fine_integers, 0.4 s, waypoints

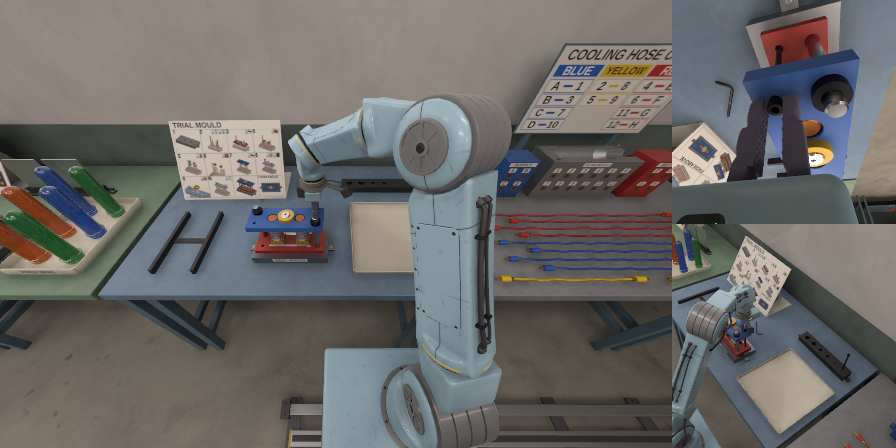R 496 244 167, 1 0 -100, -100 0 -1, 14. Base. Head 0 47. Camera 19 184 618, 68 0 -73, 0 -100 0
49611,24426,16651,-22121,22231,-27,1434,0,0,0,-1,8211

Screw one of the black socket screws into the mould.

49188,24330,16645,-22074,22193,-46,1434,-8,9,7,-23,8209
